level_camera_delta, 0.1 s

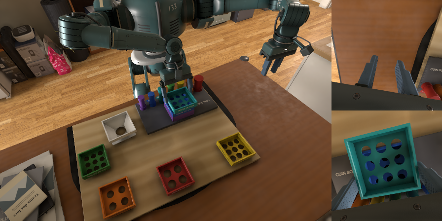R 22 561 538, 10 96 -24, -92 0 -39, 99. L 375 487 581, 1 100 0, -95 1 -30, 33. Base. Camera 683, -4 77 63, 100 5 0

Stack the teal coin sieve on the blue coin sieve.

R494510519501500500490 L500500500 B500500500
